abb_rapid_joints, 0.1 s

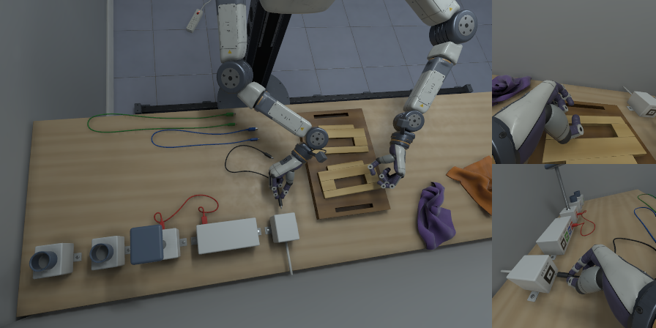R joints 47 3 -63 62 -17 -96 161, 693 -108 40, 77 -7 -64, -9 -100 0, 0, tips 15 38 124, 16 55 126, 6 44 67, -10 42 59, -21 40 54. L joints 60 52 -87 84 -15 -8 147, 686 212 84, 34 -72 -61, -94 -28 -20, 11, tips 17 -28 106, 17 -65 108, 7 -43 74, -10 -40 66, -21 -39 60. Torso joints 707. Base. Camera 826 -351 907, -28 16 -95, 13 98 13
T_ROB_R: MoveAbsJ [47.1,3.0,-62.6,62.2,-17.0,-96.4,160.6], vmax, fine, tool0;
T_ROB_R: g_MoveTo 0.0;
T_ROB_R: Set_thumb [14.9,38.0,124.5];
T_ROB_R: Set_index [16.1,55.0,125.8];
T_ROB_R: Set_middle [6.4,44.1,66.8];
T_ROB_R: Set_ring [-9.6,41.5,59.3];
T_ROB_R: Set_little [-21.3,40.5,53.8];
T_ROB_L: MoveAbsJ [60.3,52.0,-86.6,83.5,-15.0,-7.7,147.0], vmax, fine, tool0;
T_ROB_L: g_MoveTo 11.0;
T_ROB_L: Set_thumb [17.5,-28.4,106.3];
T_ROB_L: Set_index [17.4,-65.4,107.7];
T_ROB_L: Set_middle [6.5,-43.3,73.8];
T_ROB_L: Set_ring [-9.6,-40.0,66.1];
T_ROB_L: Set_little [-21.0,-38.8,59.6];
Set_torso [706.8];
Set_base [0.0,0.0,0.0];

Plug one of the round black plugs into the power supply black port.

T_ROB_R: MoveAbsJ [47.6,2.2,-62.3,59.5,-16.9,-94.5,160.8], vmax, fine, tool0;
T_ROB_R: Set_thumb [15.9,45.1,122.4];
T_ROB_R: Set_index [16.9,49.1,123.8];
T_ROB_R: Set_middle [6.4,44.0,66.7];
T_ROB_R: Set_ring [-9.7,42.0,59.6];
T_ROB_R: Set_little [-21.0,40.5,53.8];
T_ROB_L: MoveAbsJ [60.2,51.8,-86.5,83.2,-15.0,-7.6,147.1], vmax, fine, tool0;
T_ROB_L: g_MoveTo 10.9;
T_ROB_L: Set_thumb [17.4,-28.4,106.3];
T_ROB_L: Set_index [17.4,-65.9,107.2];
T_ROB_L: Set_middle [6.5,-43.4,74.0];
T_ROB_L: Set_ring [-9.6,-40.7,66.1];
T_ROB_L: Set_little [-20.8,-38.8,59.6];
Set_base [0.1,0.0,0.0];
